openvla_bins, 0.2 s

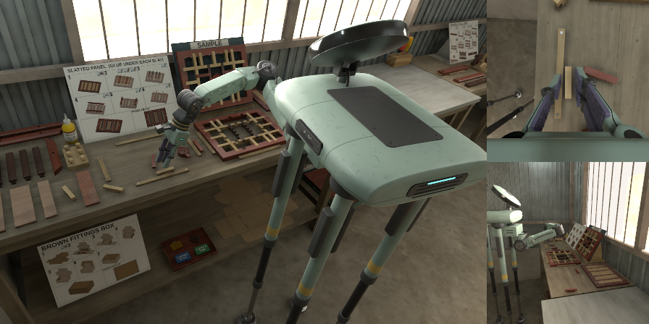R -291 -5 1220, -44 82 37, -56 -57 60, 23. Base. Camera 861, 11 -77 -63

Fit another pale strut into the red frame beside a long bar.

127 131 132 128 128 128 49 128 128 128
